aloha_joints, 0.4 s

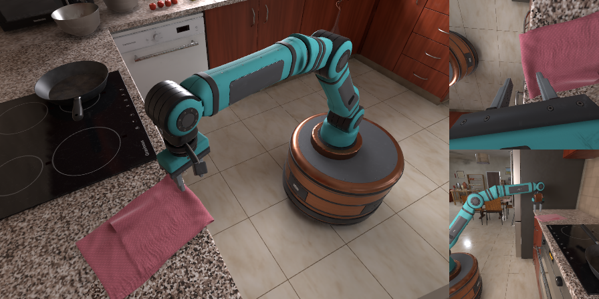R joints -60 34 50 0 96 88, 513 793 984, 0 0 -100, 47 88 0, 50. Camera 294 1121 1512, 23 -63 -74, -95 -31 -4
[-1.053, 0.590, 0.872, -0.003, 1.675, 1.538, 0.45]

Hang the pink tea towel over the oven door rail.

[-1.049, 0.590, 0.903, -0.002, 1.645, 1.542, 0.40]
